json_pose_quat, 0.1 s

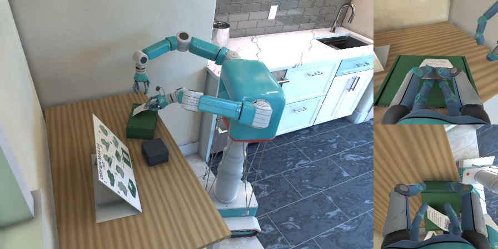R 584 -260 961, 0 1 -100, -62 78 1, 54, tips 0 -34 123, 33 0 123, 0 34 123, -33 0 123. L 546 -125 936, 90 -8 -43, 23 -73 64, 0, tips 0 8 121, 8 0 121, 0 -6 123, -7 0 123. Base. Camera 528 1229 1870, -13 -78 -62, -99 11 7
{"right": {"position": [0.584, -0.260, 0.961], "rotation": [0.000, 0.328, -0.945, -0.004], "gripper": 0.054, "thumb": [0.000, -0.034, 0.123], "index": [0.033, 0.000, 0.123], "middle": [0.000, 0.034, 0.123], "ring": [-0.033, 0.000, 0.123]}, "left": {"position": [0.546, -0.125, 0.936], "rotation": [0.227, 0.795, 0.285, 0.485], "gripper": 0.000, "thumb": [0.000, 0.008, 0.121], "index": [0.008, 0.000, 0.121], "middle": [0.000, -0.006, 0.123], "ring": [-0.007, 0.000, 0.123]}, "base": [0.000, 0.000, 0.000]}

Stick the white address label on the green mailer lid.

{"right": {"position": [0.597, -0.238, 0.959], "rotation": [-0.001, 0.328, -0.945, -0.003]}, "left": {"position": [0.543, -0.125, 0.926], "thumb": [-0.001, 0.002, 0.118], "index": [0.003, 0.003, 0.119], "middle": [0.000, 0.006, 0.116], "ring": [0.004, 0.000, 0.116]}}
